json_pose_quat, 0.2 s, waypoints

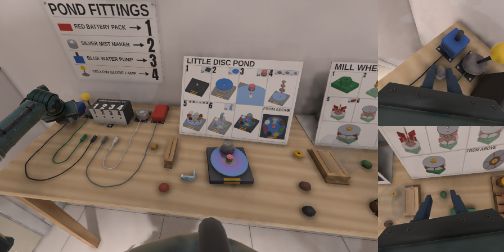R 501 -549 120, 49 7 -87, 15 -99 1, 45. L 596 585 32, 51 36 -78, 57 -82 -1, 26. Base. Camera 113 10 467, 75 9 -66, 12 -99 0
{"right": {"position": [0.501, -0.549, 0.120], "rotation": [0.016, -0.965, -0.072, -0.253], "gripper": 0.045}, "left": {"position": [0.596, 0.585, 0.032], "rotation": [0.103, -0.900, -0.281, -0.317], "gripper": 0.026}, "base": [0.000, 0.000, 0.000]}

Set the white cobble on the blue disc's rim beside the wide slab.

{"left": {"position": [0.594, 0.571, 0.070], "rotation": [0.099, -0.904, -0.269, -0.318], "gripper": 0.000}}
